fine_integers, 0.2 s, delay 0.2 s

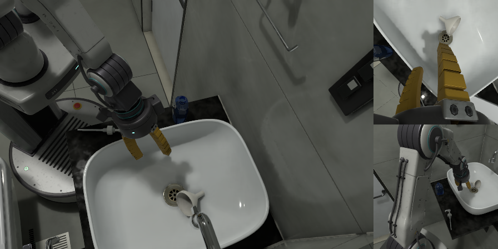R 536 -54 975, 42 -5 -91, 41 -88 23, 61. Camera 646 -272 1611, -9 45 -89, 89 43 13
53584,-5413,97470,28491,6920,6024,6130

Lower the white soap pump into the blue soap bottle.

44104,-3293,100300,29968,7394,2210,4659
